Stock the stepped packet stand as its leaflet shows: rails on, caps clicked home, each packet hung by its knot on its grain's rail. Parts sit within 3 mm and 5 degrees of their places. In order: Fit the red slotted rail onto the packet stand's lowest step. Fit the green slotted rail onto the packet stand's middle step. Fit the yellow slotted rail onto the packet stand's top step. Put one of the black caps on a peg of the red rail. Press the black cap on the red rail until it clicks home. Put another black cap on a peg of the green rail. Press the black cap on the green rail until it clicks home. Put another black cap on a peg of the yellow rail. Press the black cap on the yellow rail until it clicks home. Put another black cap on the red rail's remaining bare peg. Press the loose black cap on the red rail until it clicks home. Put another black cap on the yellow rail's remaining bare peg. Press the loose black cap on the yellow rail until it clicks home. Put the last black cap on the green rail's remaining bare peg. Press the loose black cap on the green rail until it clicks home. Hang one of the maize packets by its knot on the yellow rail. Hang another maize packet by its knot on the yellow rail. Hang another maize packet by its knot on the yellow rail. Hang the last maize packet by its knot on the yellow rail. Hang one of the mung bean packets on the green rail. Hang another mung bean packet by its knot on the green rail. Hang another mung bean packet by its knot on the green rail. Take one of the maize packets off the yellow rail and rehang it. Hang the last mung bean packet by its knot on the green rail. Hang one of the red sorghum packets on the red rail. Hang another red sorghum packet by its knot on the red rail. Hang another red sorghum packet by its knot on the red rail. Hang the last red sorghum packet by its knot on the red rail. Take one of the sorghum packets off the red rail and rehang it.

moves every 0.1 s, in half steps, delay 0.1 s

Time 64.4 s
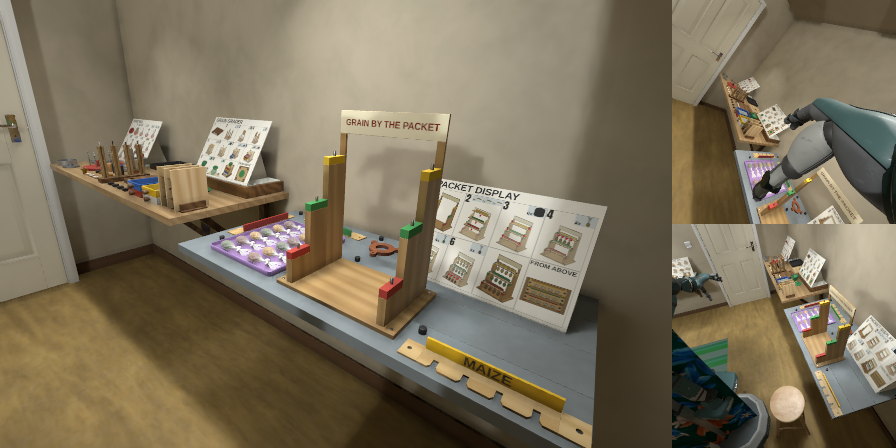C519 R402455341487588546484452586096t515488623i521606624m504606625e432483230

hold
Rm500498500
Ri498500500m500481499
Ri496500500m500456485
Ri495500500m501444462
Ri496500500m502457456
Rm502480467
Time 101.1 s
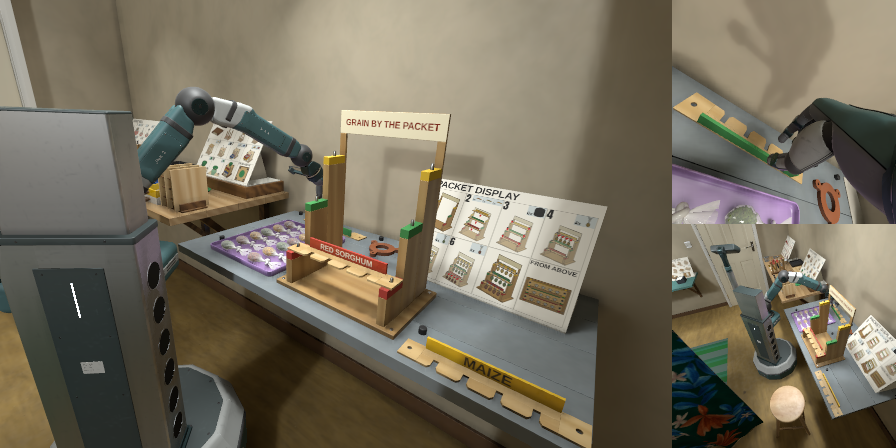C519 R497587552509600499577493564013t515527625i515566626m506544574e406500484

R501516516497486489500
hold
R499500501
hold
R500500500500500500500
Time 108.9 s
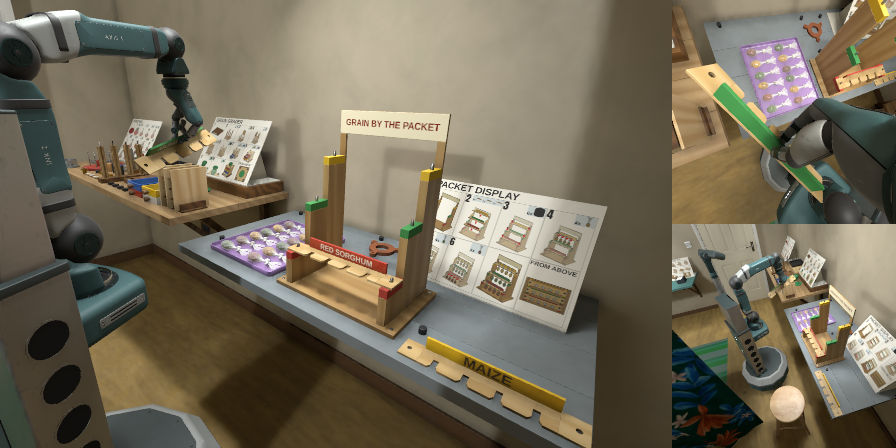C519 R390522488444581519581558491000t516539624i517555625m507545563e362482401

B453503448
B462502458
R500502503 B473501471
Rt500510498 B485501485
B495501493
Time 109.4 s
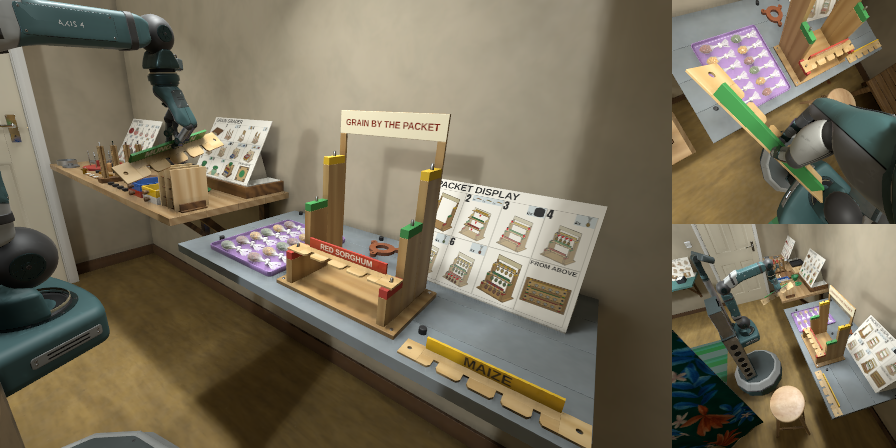C519 R398522462448581528578558478000t516539624i517555625m507545563e355482378

R500500503 B501501493
B503500486
B504500478
R503500500 B505500471
B506500465
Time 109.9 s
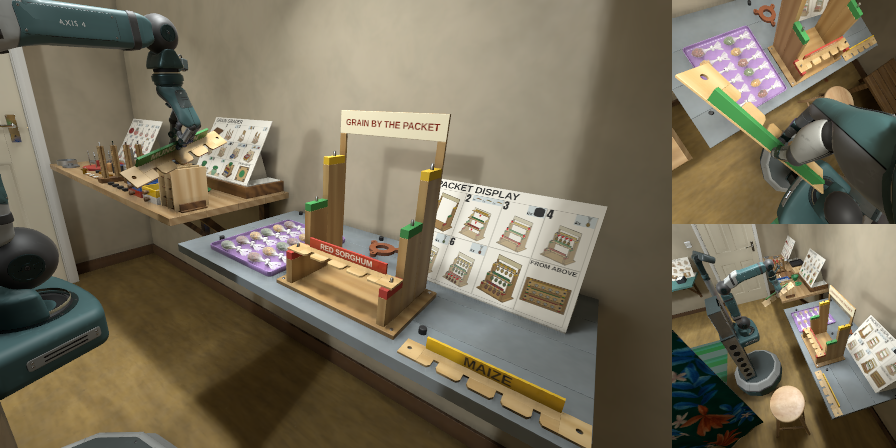C519 R402522461449581530577558474000t515539625i517555625m507545563e355482377

B507500458
B508500453
B509500447
R501500499 B511500442
B511500437
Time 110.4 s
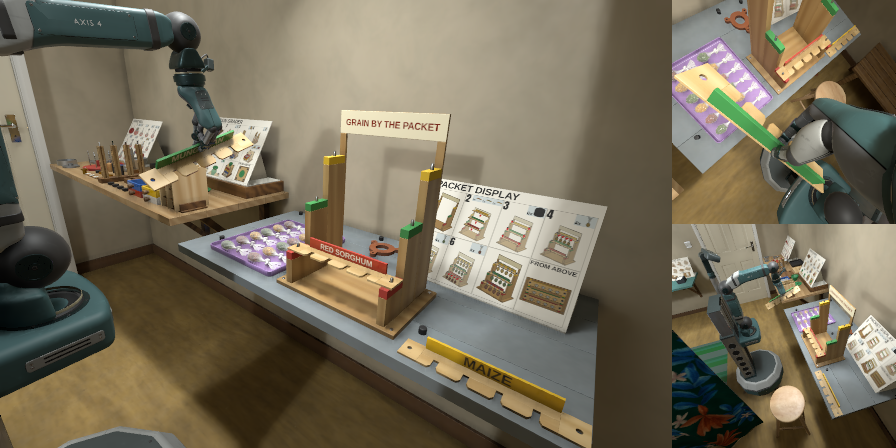C519 R419522455455581539572558461000t515539625i517555625m507545563e358482380

B512500431
B513500427
B513500423
B514499419
B514499417
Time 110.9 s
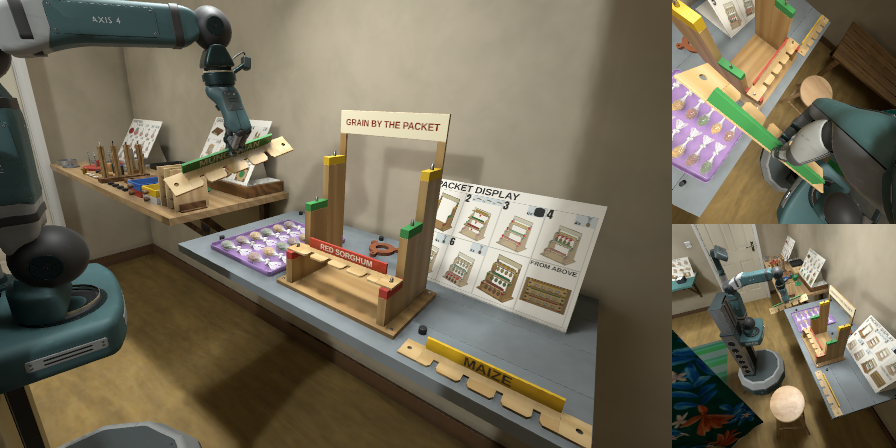C519 R443522440467581549559558444000t515539625i517555625m507545563e364482384

B515499416
B515499414
R501500499500502500500t502510496 B515499413
B515499413
B515499414
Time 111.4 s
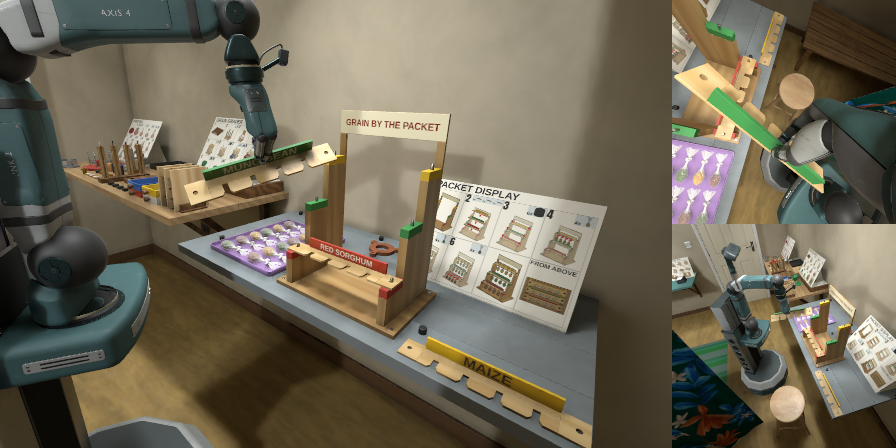C519 R465522415484581557538558428000t515539624i517555625m507545563e372482386

B515499415
B515499417
B514499420
B513499423
B513499426
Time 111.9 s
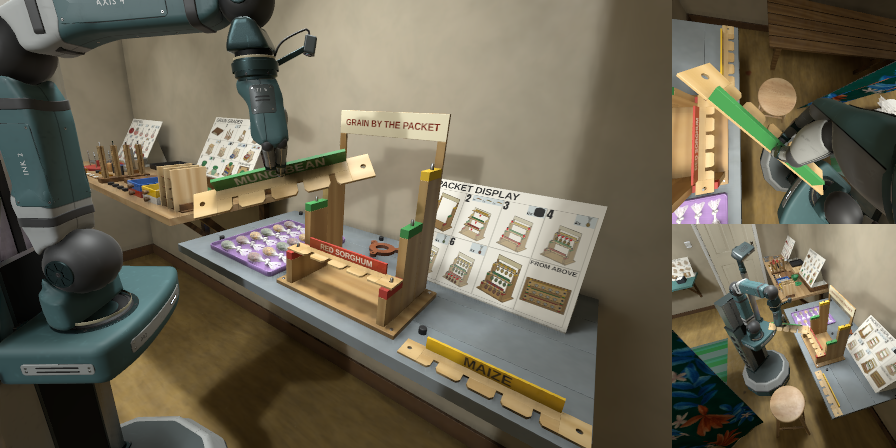C519 R477522385502581559514558420000t515539624i517555625m507545563e381482386

B512499431
R500498500 B511499436
B510499441
B510500447
B509500454
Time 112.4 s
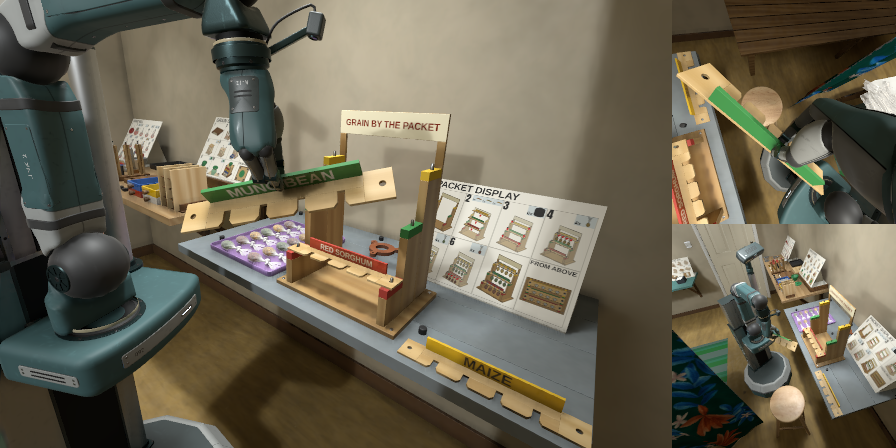C519 R480522360516581557495558419000t515539624i517555625m507545563e387482384

R499500501 B507500460
R499500501 B506500466
B505500473
R501500499500498500500 B504500480
R500500500 B502500487
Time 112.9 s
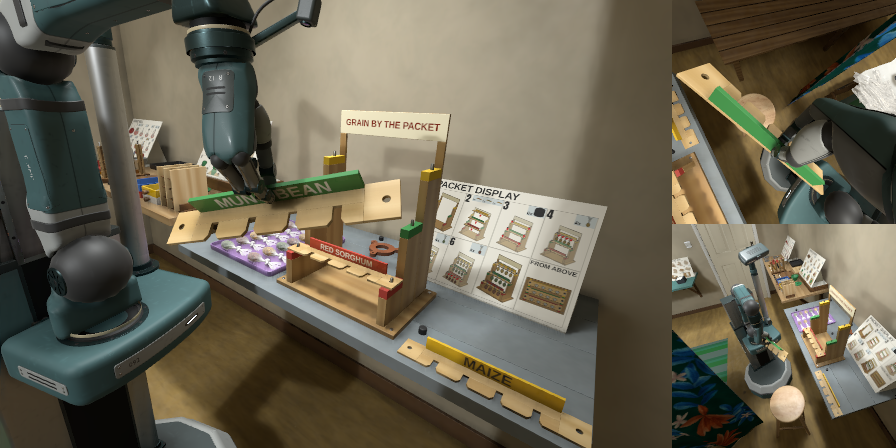C519 R480522346524581554484558420000t515539624i517555625m507545563e390482382

hold
hold
hold
hold
R508502517501502501500 B500500500
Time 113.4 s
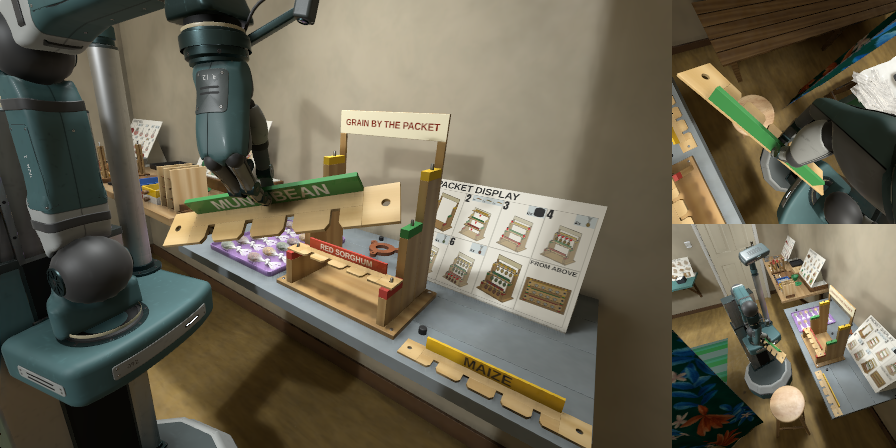C519 R479522344524581554483558420000t515539624i517555625m507545563e391482381

R520504540504502504500
R532506567506504509500
R542508591507506510500
R547510608506506511500
R552510618503508514500
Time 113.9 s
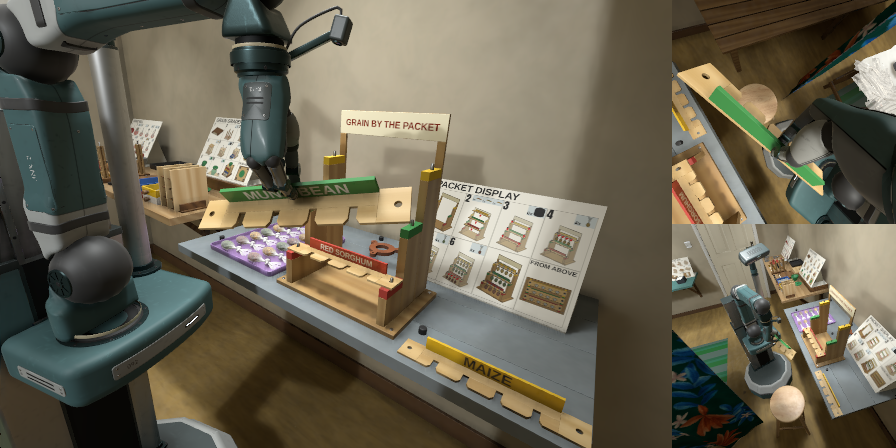C519 R487524361521580557476560424000t515539624i517555625m507545563e394482379

R552510621501508516500
R550512619499508513500
R549514618497508511500
R547514619496508513500
R546516618493508513500
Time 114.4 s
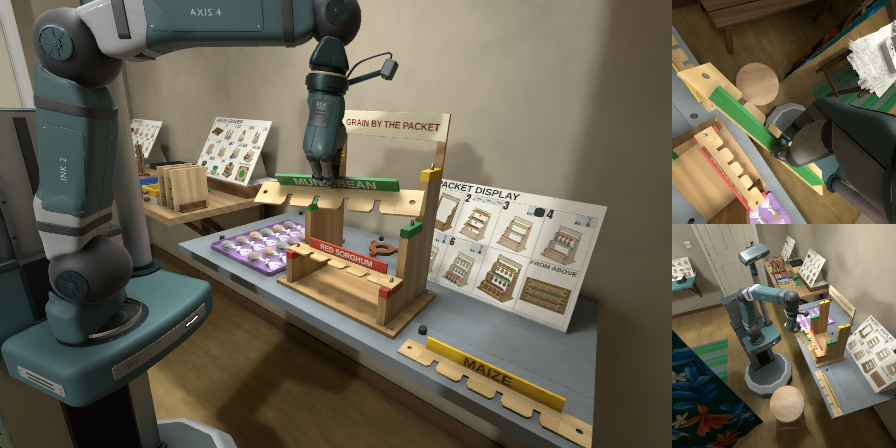C519 R501527394515582555463556426000t515539624i517555625m507545563e410483378

R545518616491508511500
R543522618490508510500
R545526616489508508500
R542528608490508507500
R536530594491508506500
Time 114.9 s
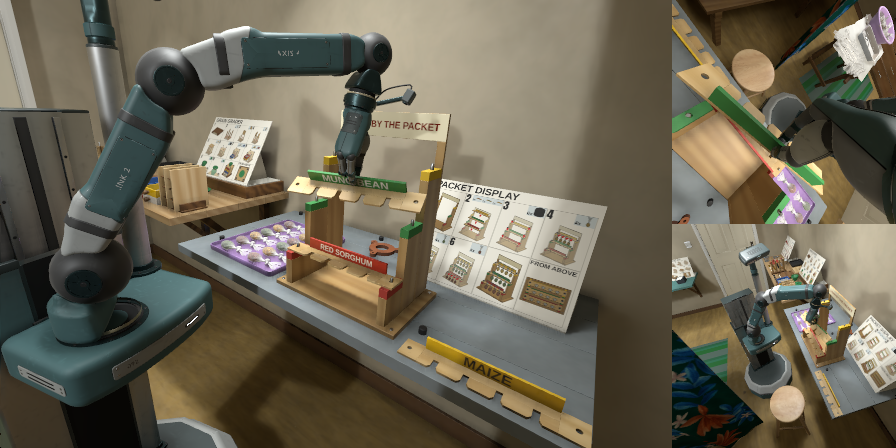C519 R512533427510588546451544425000t515539624i517555625m507545563e434491391

R528528571493506504500
R518522547494504503500
R508510520
R503502503
R501500496501500499500
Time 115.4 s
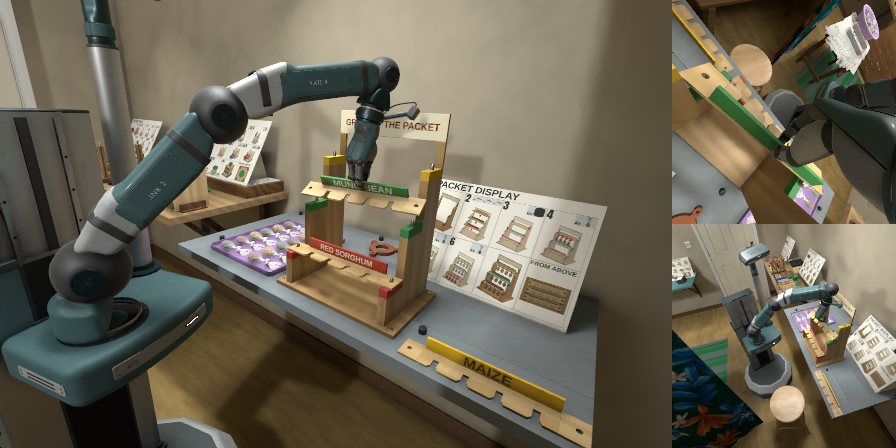C519 R517539441509591540447538425000t515539624i517555625m507545563e448503404

hold
hold
hold
hold
R493498490499504501500
R487500479496508504500
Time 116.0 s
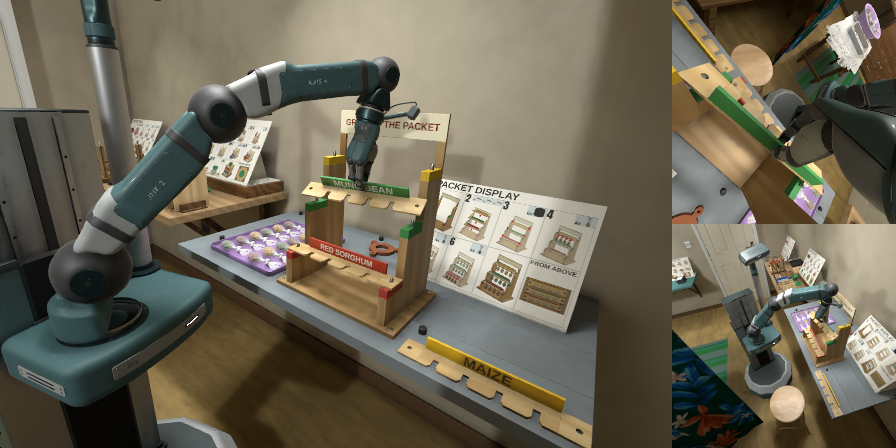C519 R517539441509591541447539425000t515539624i517555625m507545563e448503403

R486504466494510506500
R488510459494512506500
R496514465494512506500
R504514476496508507500
R506510492
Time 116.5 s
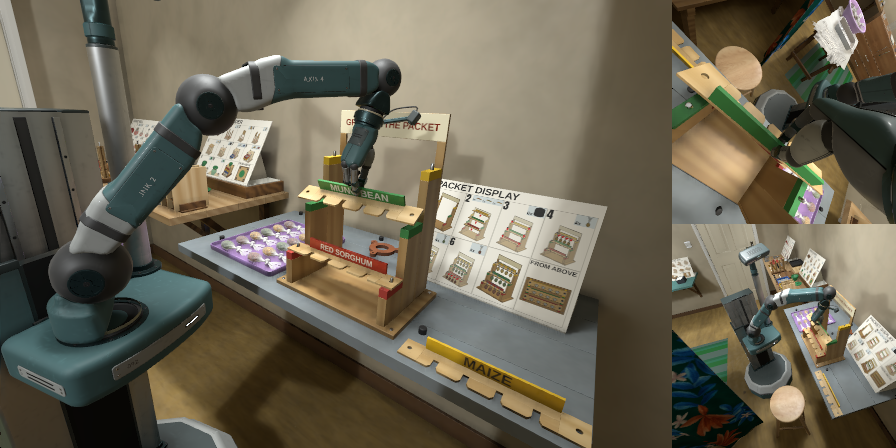C519 R514541432509593536438533429000t515539624i517555625m507545563e445499399

R501502499499502501500
hold
hold
hold
R500494500e499492499
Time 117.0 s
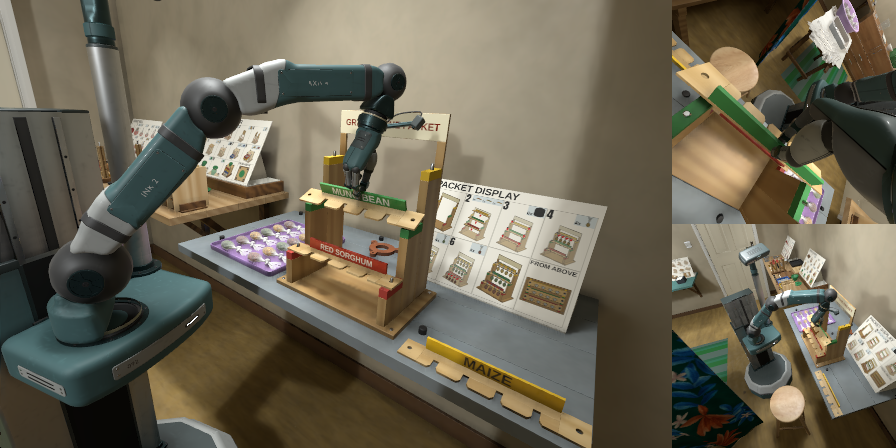C519 R515542431507594535436531430000t515539624i517555625m507545563e447500399

R500484500e499482499
R499472499e499470499
R499460499e499462499
R500452500e500458500
R500446500e501458501
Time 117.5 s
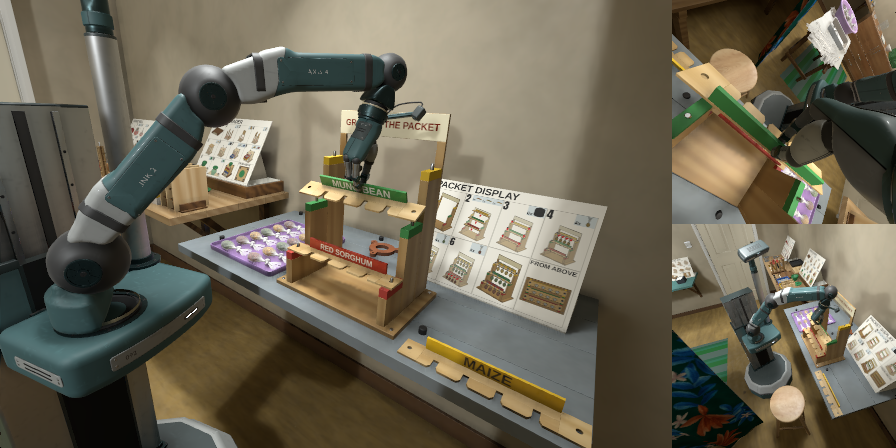C519 R515536431507594535436531430000t515539624i517555625m507545563e446494399

R500448500e500458500
R500454500e500458500
R500458500e499456499
R500454500e499456499
R499454499e499456499
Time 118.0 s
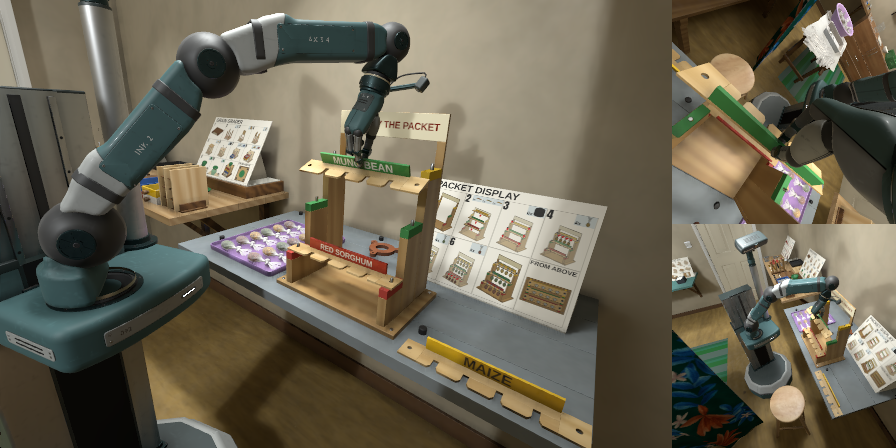C519 R515523431507594535436531430000t515539624i517555625m507545563e447483399

R499456499e499458499
R501458499e500458500
R500458500e500456500
R500458500e499456499
R500456500e499456499
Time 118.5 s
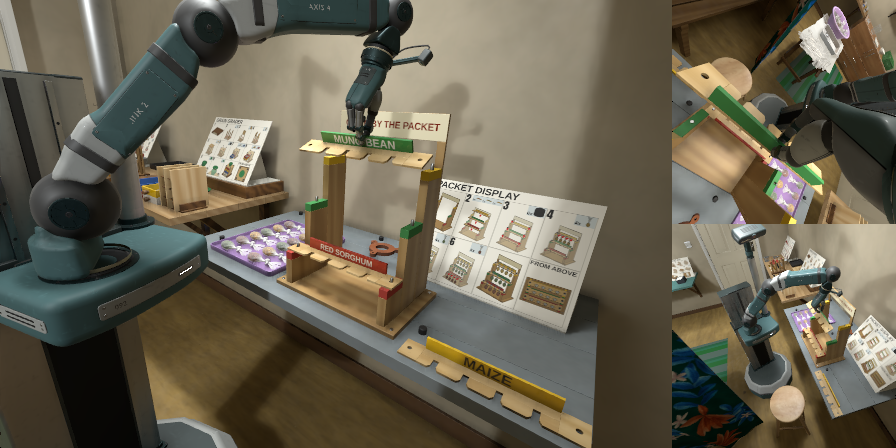C519 R515511431507594535436531430000t515539624i517555625m507545563e447471399

R500454500t503510497e500456500
R500454500e499456499
R500458500e499456499
R499466499e496454499
R499476499e496464499
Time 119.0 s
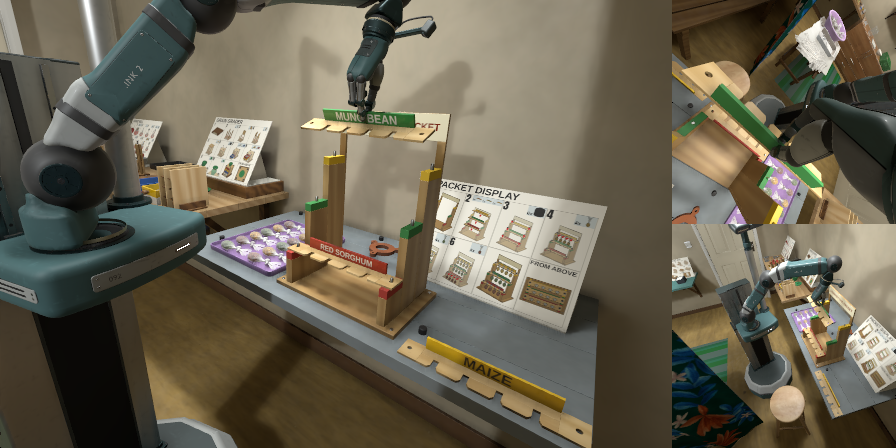C519 R515499431507594535436531430000t516539624i517555625m507545563e447458399

R500488500e499482499
Re500498500
hold
hold
hold
